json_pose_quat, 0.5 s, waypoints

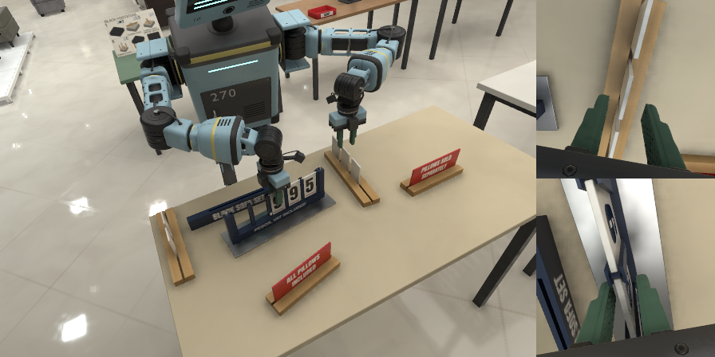R 527 10 103, 0 0 -100, 97 25 0, 23. L 391 305 132, 1 0 -100, -3 100 0, 34. Base. Camera 1207 -120 811, -73 12 -67, 27 96 -12
{"right": {"position": [0.527, 0.010, 0.103], "rotation": [0.003, 0.611, 0.792, -0.001], "gripper": 0.023}, "left": {"position": [0.391, 0.305, 0.132], "rotation": [0.003, -0.015, 1.000, -0.001], "gripper": 0.034}, "base": [0.000, 0.000, 0.000]}

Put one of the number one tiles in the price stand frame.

{"right": {"position": [0.527, 0.010, 0.134], "rotation": [-0.001, 0.611, 0.792, 0.002], "gripper": 0.028}, "left": {"position": [0.392, 0.305, 0.108]}}
